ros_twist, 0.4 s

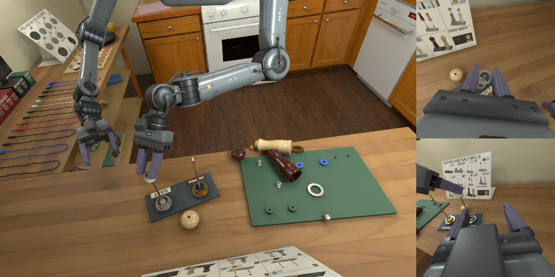R 580 -171 186, 70 69 -18, 70 -71 0, 78. L 612 7 194, 70 -7 -71, -10 -99 0, 32. Base. Camera 898 328 686, -64 -28 -71, -29 95 -11

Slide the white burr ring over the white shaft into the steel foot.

right_twist: {linear: {x: 0.000, y: 0.000, z: 0.000}, angular: {x: 0.00, y: 0.00, z: 0.00}}
right_gripper: {position: 0.078}
left_twist: {linear: {x: -0.001, y: 0.002, z: -0.180}, angular: {x: 0.00, y: 0.00, z: 0.00}}
left_gripper: {position: 0.000}
cmd_vel: {linear: {x: 0.000, y: 0.000}, angular: {z: 0.000}}
